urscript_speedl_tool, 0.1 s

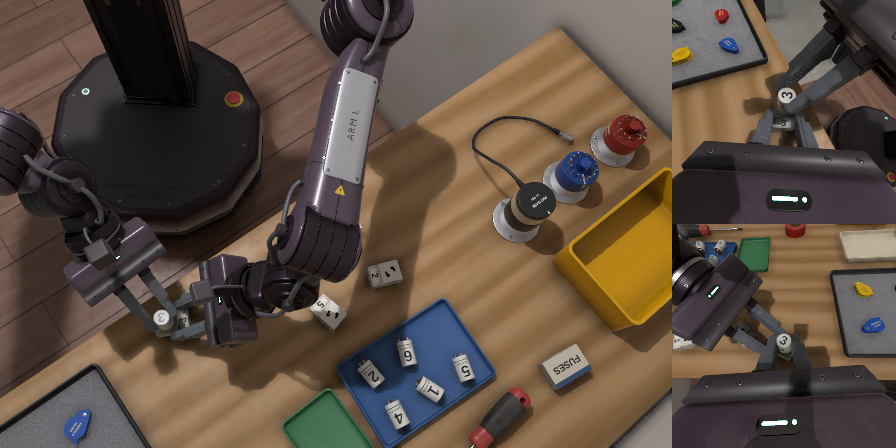R -169 827 162, 48 67 -56, -75 -1 -66, 20. L -146 861 161, -72 68 -14, -19 0 98, 30. Camera 883, 7 94 33, 100 -8 0

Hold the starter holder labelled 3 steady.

speedl(in_tool([0.000, 0.000, 0.000, 0.00, 0.00, 0.00]), a=5) # right
rq_move(179) # right
speedl(in_tool([0.000, 0.000, 0.000, 0.00, 0.00, 0.00]), a=5) # left
rq_move(156) # left
